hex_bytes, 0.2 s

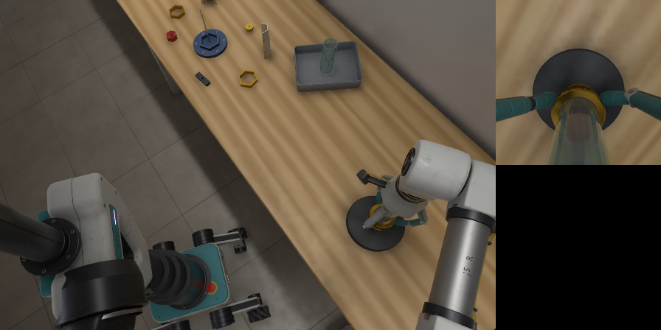R 229 798 192, 0 100 0, 84 0 55, 53, tips 0 -33 198, 29 16 199, -28 16 199. Base. Camera 881, -10 92 38, 99 11 0

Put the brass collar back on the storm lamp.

802808844800800800C82800800800800800800800800800800800800
